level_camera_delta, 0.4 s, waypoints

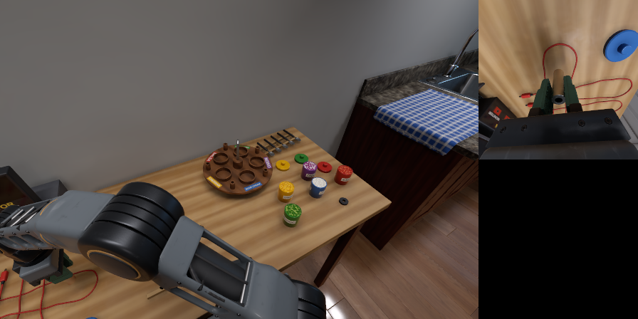R -440 570 228, -1 100 0, 48 0 -88, 21. Base. Camera 660, 0 66 75, 100 0 0

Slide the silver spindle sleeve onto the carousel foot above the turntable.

R578463575500501500491 B500500500
